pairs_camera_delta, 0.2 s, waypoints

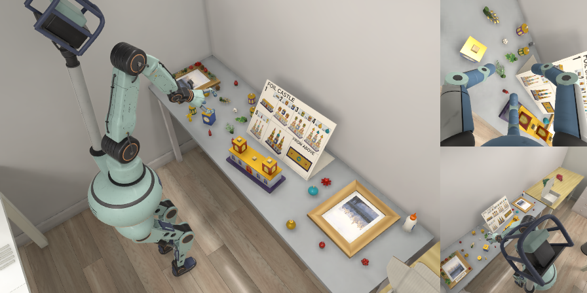R -50 -223 1868, 63 10 77, 76 10 -64, 71, tips 0 -44 146, 37 21 146, -38 22 146. Base. Camera 1474, -10 -65 -75

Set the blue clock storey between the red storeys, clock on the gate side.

position x=+0 y=+0 z=+1 grip=+3 thumb thumb_x=+0 thumb_y=-3 thumb_z=+0 index index_x=+3 index_y=+2 index_z=+0 middle middle_x=-2 middle_y=+1 middle_z=+0 | base forward=+0 left=+0 turn_left=+0.0
